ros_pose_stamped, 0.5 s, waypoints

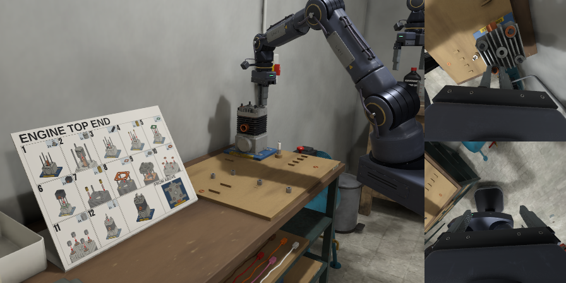R 340 -125 1210, 0 0 -100, 0 -100 0, 110. L 544 365 1069, -1 0 -100, 99 11 0, 16. Base. Camera -724 959 1298, 92 -28 -27, -29 -96 0
right_pose: {position: {x: 0.3404, y: -0.1249, z: 1.2095}, orientation: {x: 1.000, y: 0.000, z: -0.001, w: 0.000}}
right_gripper: {position: 0.1100}
left_pose: {position: {x: 0.5436, y: 0.3653, z: 1.0689}, orientation: {x: -0.668, y: -0.744, z: 0.001, w: 0.002}}
left_gripper: {position: 0.0163}
base: {forward: 0.0000, left: 0.0000, turn_left: 0.000}

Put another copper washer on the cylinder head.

left_pose: {position: {x: 0.5436, y: 0.3653, z: 1.0631}, orientation: {x: -0.668, y: -0.745, z: 0.001, w: 0.002}}
left_gripper: {position: 0.0313}
